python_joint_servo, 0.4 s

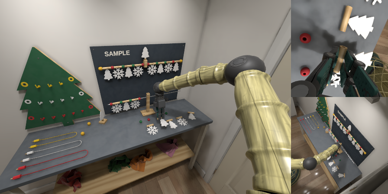R joints 117 25 39 83 -50 -72 -70, 817 -200 72, -23 -6 -97, -94 -24 24, 15. Torso joints 559. Base. Head -6 30. Camera 140 -10 653, 86 -9 -50, -10 -99 0
arm.servo_j([2.048, 0.428, 0.686, 1.441, -0.878, -1.261, -1.214])
arm.gripper.move(0.015)
torso.move(0.559)
base.move(0.000, 0.000, 0.000)
head.move(-0.104, 0.526)

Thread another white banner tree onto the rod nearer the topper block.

arm.servo_j([2.058, 0.428, 0.717, 1.485, -0.916, -1.208, -1.152])
arm.gripper.move(0.009)
torso.move(0.560)
head.move(-0.106, 0.526)
